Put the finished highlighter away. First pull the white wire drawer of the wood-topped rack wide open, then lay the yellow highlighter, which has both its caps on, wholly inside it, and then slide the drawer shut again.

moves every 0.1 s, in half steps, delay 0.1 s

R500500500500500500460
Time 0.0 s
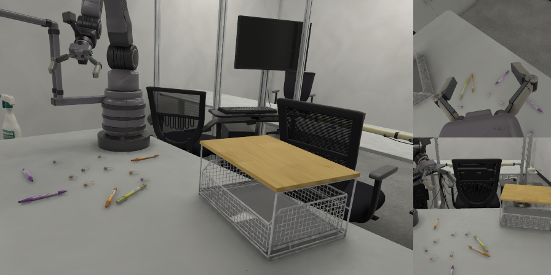C515 R416517447506559420401495489092

R512506495502494501460
R529516487504484501460
R546528481504474501460
R557534477506468502460
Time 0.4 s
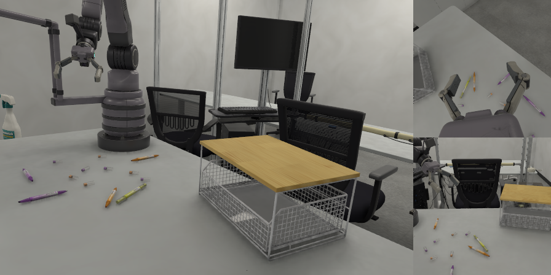C515 R421519445512561422402495481077

R564536472505464504460
R566538474503464503460
R567540475503464503460
R567538475503464503460
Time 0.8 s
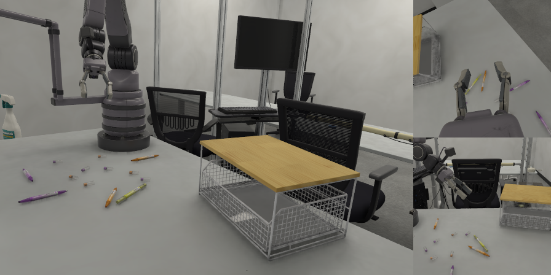C515 R435527440530564429411494456041

R566538474502464501464
R567538475502462501500
R567538475502462501500
R567538478500464500500
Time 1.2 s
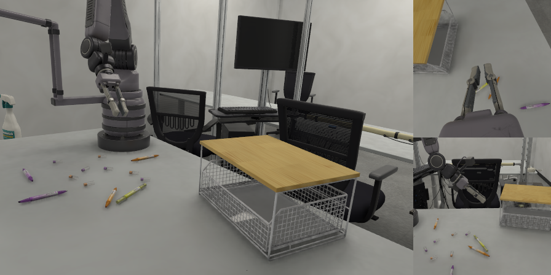C515 R450536434548566442427493432004

R567538478497464500500
R567538478497464500500
R567538478497464500500
R569538479497464500500
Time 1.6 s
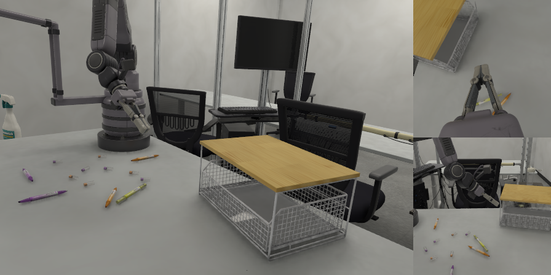C515 R465544430562565456448492415000

R568538481496464499500
R566538482496464499500
R566538482496464499500
R568536483494464498500
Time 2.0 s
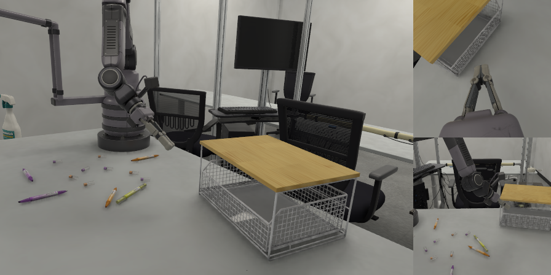C515 R480553426572564473473490404000

R565534486494464498500
R563532487493466496500
R564530491491464495500
R563526492490466497500
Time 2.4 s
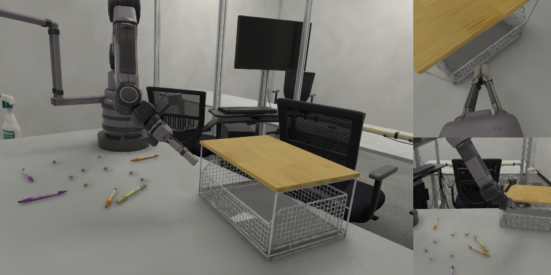C515 R494560423578562491499486401000

R559526497491470498500
R552526499493476499500
R536518501496486499500
hold
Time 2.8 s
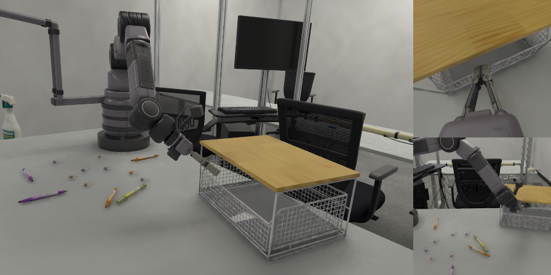C515 R506566422579561504520480404000

R503500500
hold
hold
R508508499
R526520500
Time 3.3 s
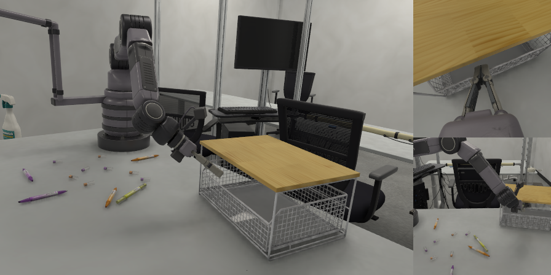C515 R507566422580560504520479404000

R538530501
R543534501500502500500
R530530499
R508518494
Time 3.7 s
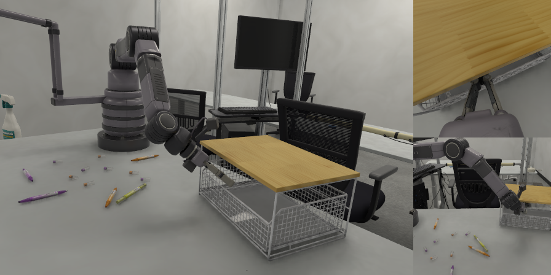C515 R515573423580561504520480404000

R486508489
R470502486
R454500478
R436500468
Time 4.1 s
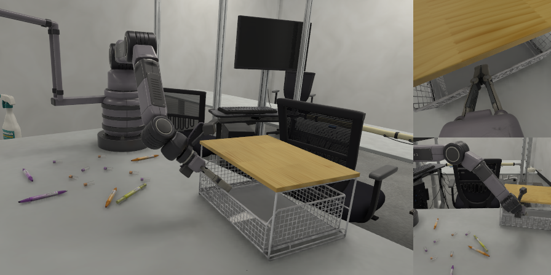C515 R511575420580560504520480404000

R425500462
R421500461
R422502462
R424502463
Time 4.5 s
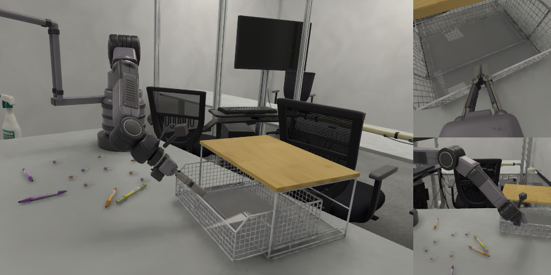C515 R495574412580560504520480404000

R433502468
R448502475
R469502485
hold
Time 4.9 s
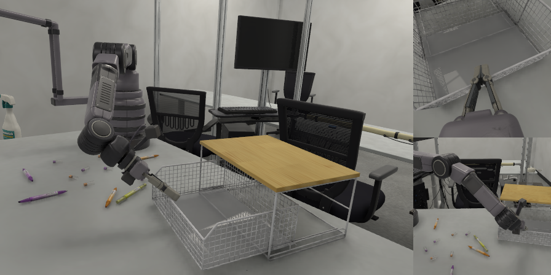C515 R482574406580560504520480404000

hold
hold
R504478501
R506456502500502500500
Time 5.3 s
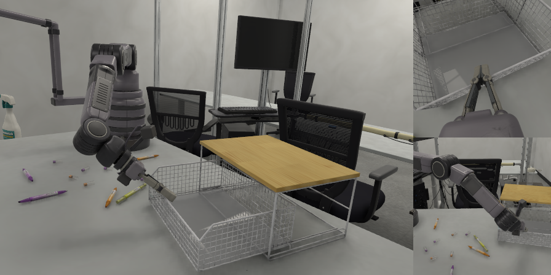C515 R481574405580561504520480404000

R504452501506514505500
R500464500512526510527
R496474502514532511500
R493482505515534513500
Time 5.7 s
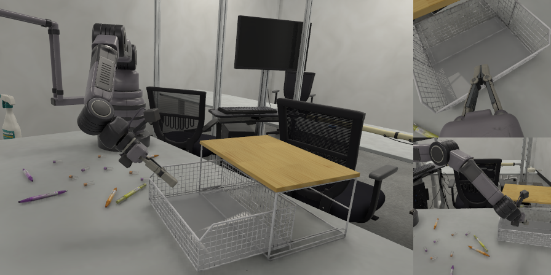C515 R481565405577564497508486401000

R492486506515534513500
R491486508514534511500
R491486511511534512500
R491486514511534512500
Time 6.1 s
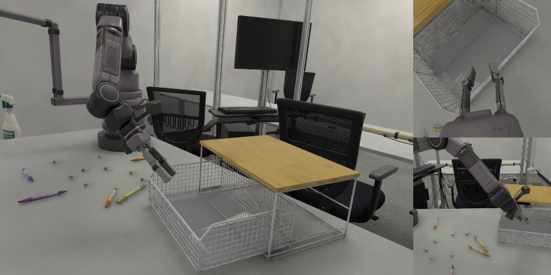C515 R479562407568572486483496402027

R490486515510536513500
R489486517508536512500
R489486520508536512500
R488486521505536512500
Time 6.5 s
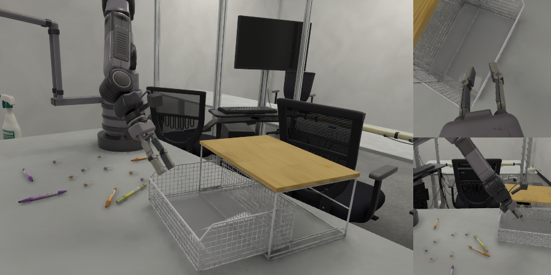C515 R477559410555579474457500410027

R488486524505536512500
R488490527505536512500
R487492528504536511500
R486492530502536510500
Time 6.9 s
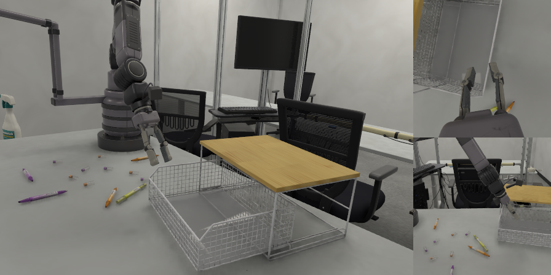C515 R475557416539585465435498424027

R485492531501538508500
R485494531499538507500
R482500534499538507500
R481504536499538507500
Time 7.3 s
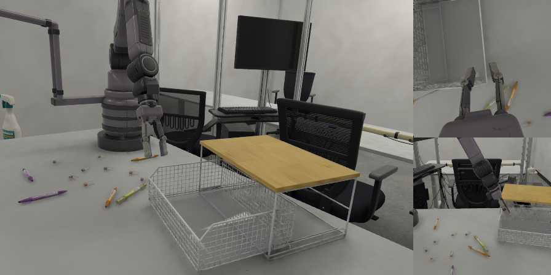C515 R471555422522587456416494446027

R481506539495536506500
R479510542493536505500
R479516542493538502500
R477520541493540502500
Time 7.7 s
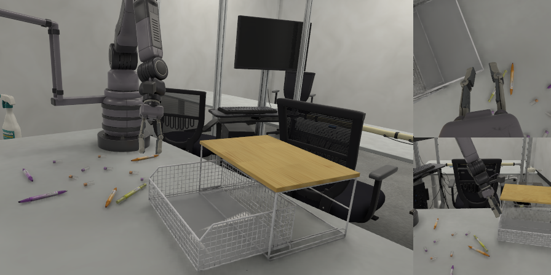C515 R467557431505586450405488472027

R478524539493538502500
R478528539493538499500
R480532538491538498500
R481534533491538498500
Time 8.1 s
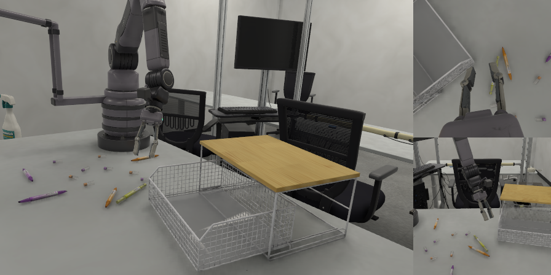C515 R462562439489583446401487501027

R479538529491538498500
R480540528490536497500
R481542520491532498500
R483540512494524498500
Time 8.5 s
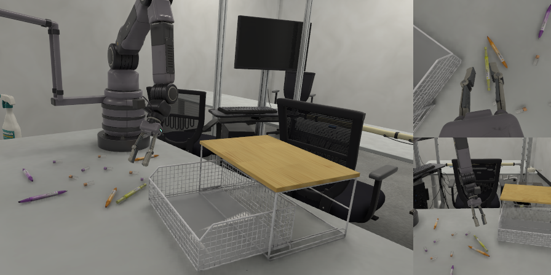C515 R457570446475580445405490529027

R488524505496514499500
R496508502
hold
hold
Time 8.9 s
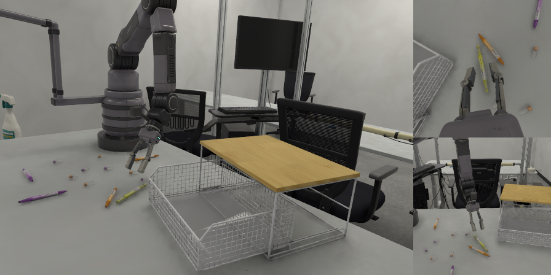C515 R455575447470578445408491538027

R497520485500502500500
R493540471500504500500
R493550476
R496550489500502500500
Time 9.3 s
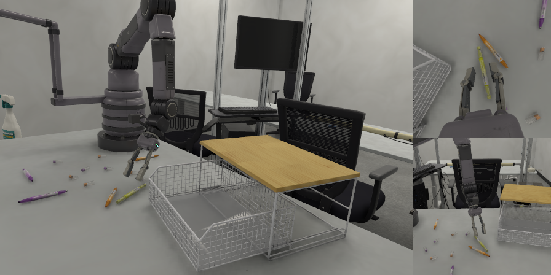C515 R454580443469578446409491539027

R498542496
R500530497
R500516500
hold
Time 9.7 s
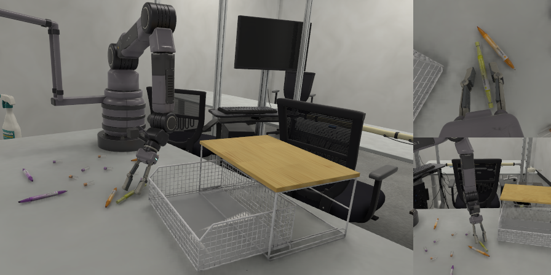C515 R454589442468578446409491540027

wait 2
R500502500
R501504498500500500473
hold
R500500500
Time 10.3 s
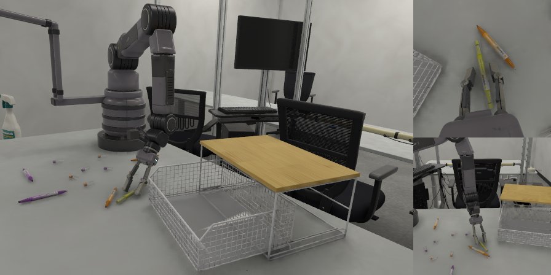C515 R454589442469578446409491540027

hold
hold
hold
hold
hold
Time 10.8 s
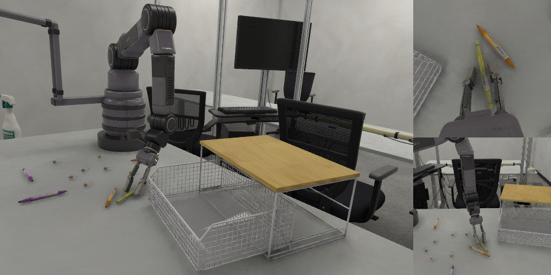C515 R454589442469578446409491540019

hold
hold
R500498500
R500484500
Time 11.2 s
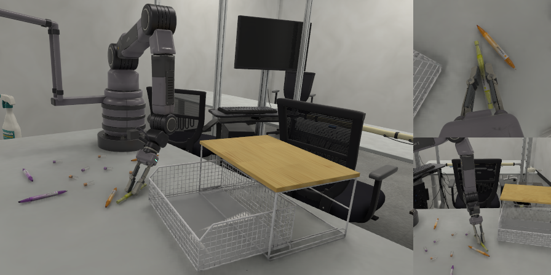C515 R454589442469578446409491540010

R500466500
R502454491500494500500
R504450480500488500500
R507446469500480503500
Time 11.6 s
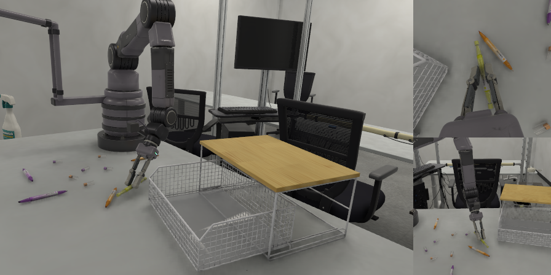C515 R454583441470578446408491538010

R512446463500476503500
R509456466499478502500
R508470475499484502500
R506484487499492502500
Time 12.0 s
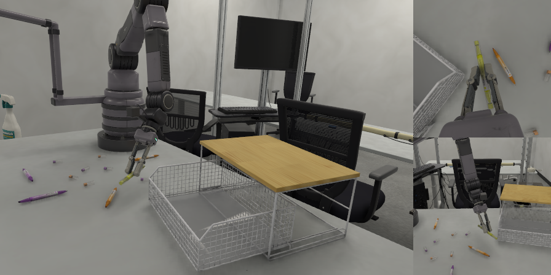C515 R456572434478578441403490523010

hold
hold
R500500500
R501496498500498500500
R508480484500492500500
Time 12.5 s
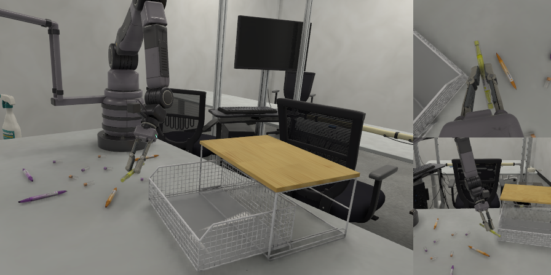C515 R457570432479577440403489520010

R515464469500486500500
R527454458499476502500
R537452452499466502500
R548458448499462502500
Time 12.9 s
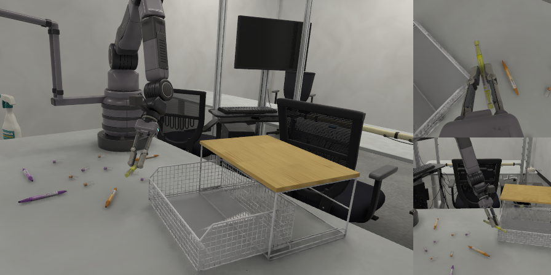C515 R460563427486577438401489509010

R558470449500462500500
R568486449500464500500
R572502450500464500500
R572520453501464498500
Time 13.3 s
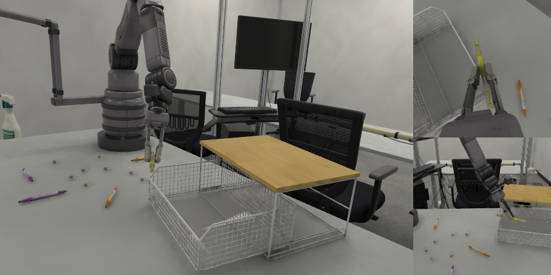C515 R473557415503577436402489481010

R572532456501462498500
R573540459503462500500
R572544463503462500500
R565544468503464500500
